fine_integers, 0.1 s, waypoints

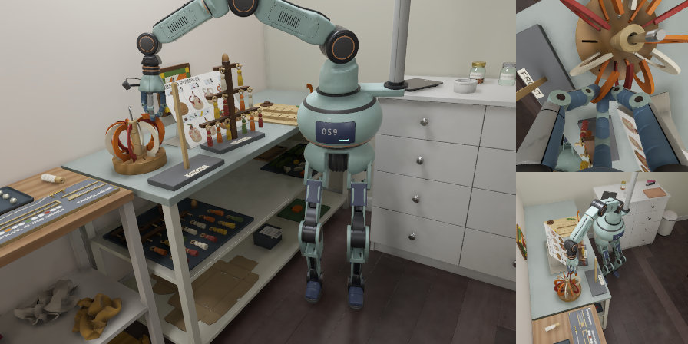R 261 -631 941, 10 -9 -99, -93 -35 -6, 0, tips 0 -11 147, 5 4 145, -5 4 145. Base. Camera 1443 136 1283, -87 -28 -40, -28 96 -7
26105,-63129,94099,25635,-17777,2027,29,0,-1078,14657,486,446,14508,-549,443,14513,0,0,0

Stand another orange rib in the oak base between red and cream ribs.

25913,-63185,93699,25632,-17771,2042,920,0,715,13590,-1348,-806,13168,1291,-761,13040,-1,-5,1
